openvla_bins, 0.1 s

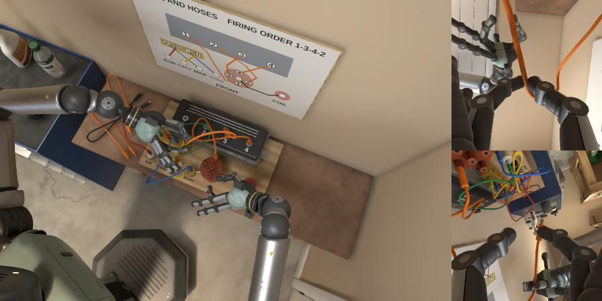R -32 105 1022, -73 -24 64, -61 65 -45, 25, tips 0 -22 145, 23 102 129, 0 21 146, -23 103 129. L -119 -20 940, 84 45 30, 37 -89 28, 0, tips 0 9 145, 23 -86 142, 0 -8 147, -23 -78 145. Base. Camera 1309, 0 -29 -96

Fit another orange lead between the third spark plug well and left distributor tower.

115 120 133 128 112 113 53 128 128 128 128 128 128 128 128 128 128 128 128 128 128 128 128 128 128 0 128 128 128 128 128 128 128 128 128 128 128 128 128 128 128
